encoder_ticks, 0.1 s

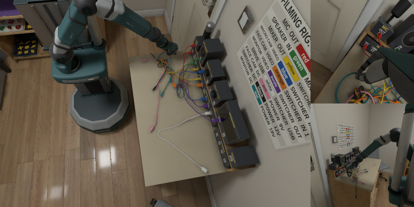R joints -90 32 102 11 9, 35 604 50, -9 -2 -100, 12 99 -3, 0, tips 15 39 124, 16 56 126, 6 44 72. Torso joints 506. Base. Camera 737 352 996, -37 10 -92, 17 98 4
1019,2411,3208,2168,2150,0,15,39,124,16,56,126,6,44,72,506,0,0,2048

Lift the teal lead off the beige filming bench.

1019,2411,3208,2168,2150,0,15,41,124,16,54,125,6,44,72,506,0,0,2048
